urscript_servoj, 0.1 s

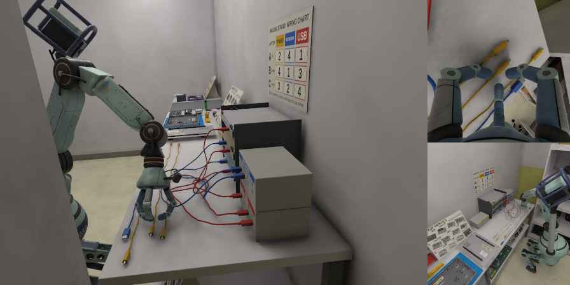R joints 28 13 104 -32 45 152, 404 -335 25, -6 -50 -86, -91 -33 26, 27, tips 0 -21 133, 18 11 133, -18 11 132. Torso joints 48. Base. Camera 536 -974 448, 8 95 -31, 99 -10 -6
servoj([0.4867, 0.2233, 1.8145, -0.5644, 0.7828, 2.6489])
rq_move(207)
set_thumb([0.000, -0.021, 0.133])
set_index([0.018, 0.011, 0.133])
set_middle([-0.018, 0.011, 0.132])
set_torso([0.048])
set_base([0.000, 0.000, 0.0000])

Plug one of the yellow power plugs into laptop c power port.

servoj([0.4884, 0.2205, 1.8202, -0.5654, 0.7744, 2.6415])
rq_move(211)
set_thumb([0.000, -0.018, 0.133])
set_index([0.016, 0.009, 0.133])
set_middle([-0.016, 0.009, 0.132])
